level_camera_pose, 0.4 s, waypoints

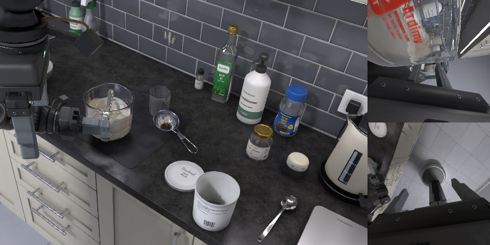R -178 339 419, 0 100 0, 18 0 -98, 110. L -157 673 827, 99 10 5, 11 -90 -42, 34. Camera 1679, 6 61 79, 100 -10 0
R456585355500600500518500402110 L461668457599510505511410458034

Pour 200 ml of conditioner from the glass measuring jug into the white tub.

R455585354500600500518500402110 L461655456600509504510408461073
